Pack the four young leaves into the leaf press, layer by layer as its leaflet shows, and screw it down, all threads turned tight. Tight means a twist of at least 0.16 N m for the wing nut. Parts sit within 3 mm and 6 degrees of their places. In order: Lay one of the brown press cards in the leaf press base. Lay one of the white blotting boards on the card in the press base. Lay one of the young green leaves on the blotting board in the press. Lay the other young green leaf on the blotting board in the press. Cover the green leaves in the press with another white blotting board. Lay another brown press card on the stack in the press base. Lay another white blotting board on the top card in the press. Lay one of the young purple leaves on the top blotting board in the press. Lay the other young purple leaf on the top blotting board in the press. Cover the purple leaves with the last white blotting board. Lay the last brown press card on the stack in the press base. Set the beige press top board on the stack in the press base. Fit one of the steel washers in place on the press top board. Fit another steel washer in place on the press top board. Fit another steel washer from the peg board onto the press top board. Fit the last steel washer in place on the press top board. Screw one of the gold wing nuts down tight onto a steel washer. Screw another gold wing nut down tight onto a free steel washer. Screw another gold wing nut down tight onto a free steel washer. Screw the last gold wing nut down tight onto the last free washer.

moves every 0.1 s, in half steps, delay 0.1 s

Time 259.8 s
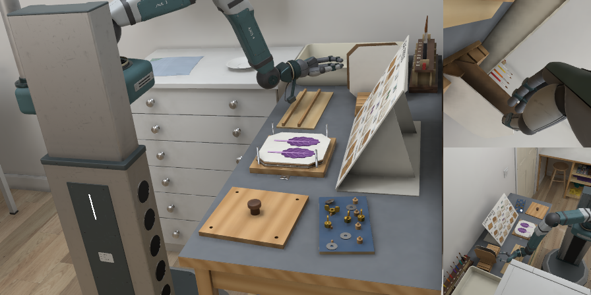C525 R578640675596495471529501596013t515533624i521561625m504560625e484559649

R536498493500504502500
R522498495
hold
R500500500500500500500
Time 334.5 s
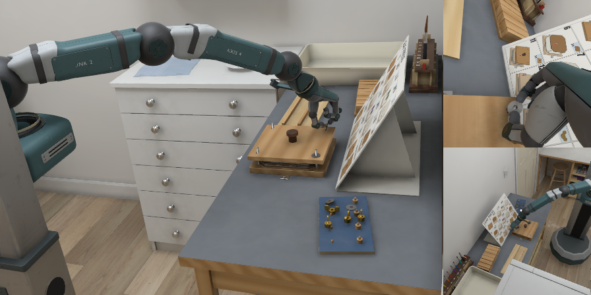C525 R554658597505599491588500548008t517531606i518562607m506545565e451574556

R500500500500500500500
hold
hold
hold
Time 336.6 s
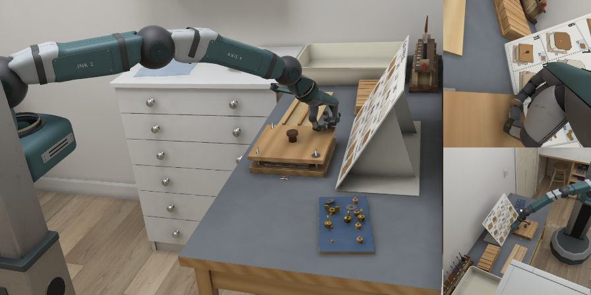C525 R554661597505599491588500548000t518536605i519557607m506545565e451576556

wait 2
Rt500500499i500498499
Rt500499500i500501500
Rt500497501i500502500
Rt500495501i500505500
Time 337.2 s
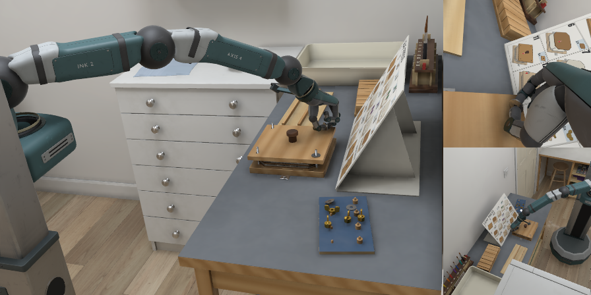C525 R554661597505599491588500548000t518536605i519556608m506545565e451576556

R498500500t499488500i498513499m500499503
Rt498487500i497519499m500499505
R498498498t499488501i498514500m500499507
Ri499506500m500500506
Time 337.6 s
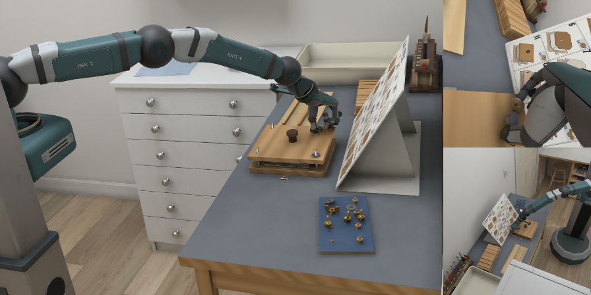C525 R554661597505599491588500548016t517526606i517569607m506544567e451575556

R496500498t500496500m500500504
R494502498
R494500498m500500501
hold
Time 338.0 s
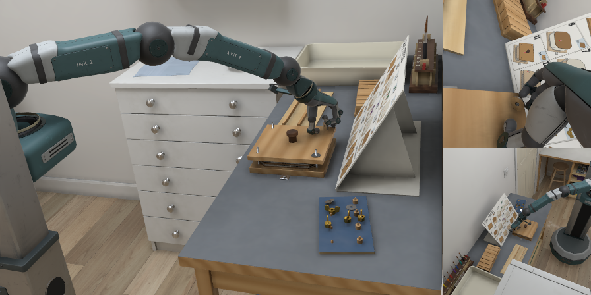C525 R553661597505599491588500548026t517519606i516575607m506544573e451574555

R496498498
R496500496
R496500496
hold
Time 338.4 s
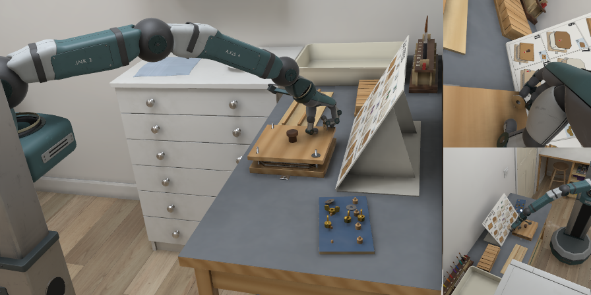C525 R552661596505599491588499548026t517518606i516575607m506544574e451571555

R498500500
hold
hold
R500498500
R500490500
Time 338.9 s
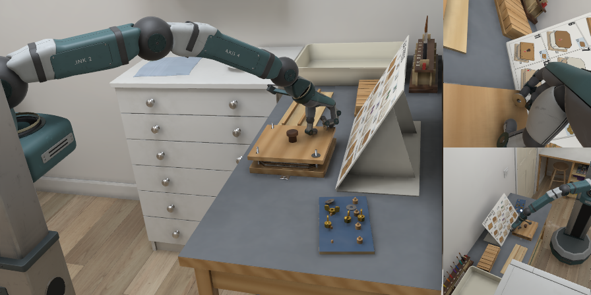C525 R552661596505599491588500548026t517518606i516575607m506544574e451571555

R500482500
R500478500
R498480500
R494488498
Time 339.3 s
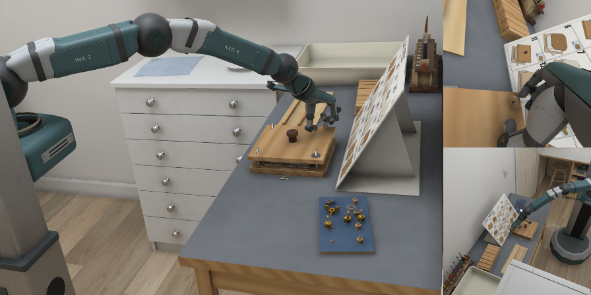C525 R552658596505599491588499548026t517518606i516575607m506544574e451568555

R490494498
R490500498
R490500498
R490500496
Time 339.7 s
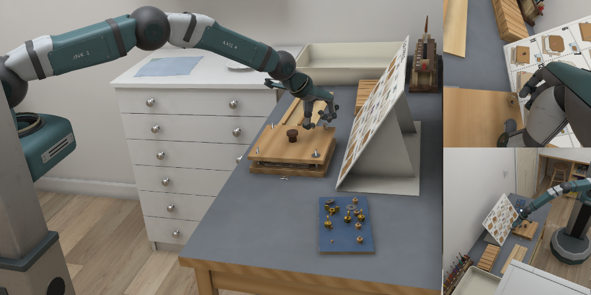C525 R550656596505599491588499548026t517518606i516575607m506544574e450565555

R490500496
R492500496
R490500496
R490498496
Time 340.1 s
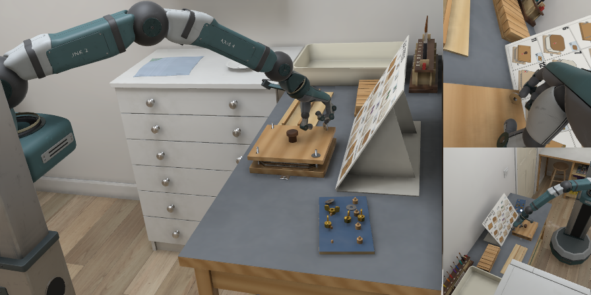C525 R548657595505599491588499548026t517518606i516575607m506544574e450562555

R490500496
hold
R498498500
R500490500
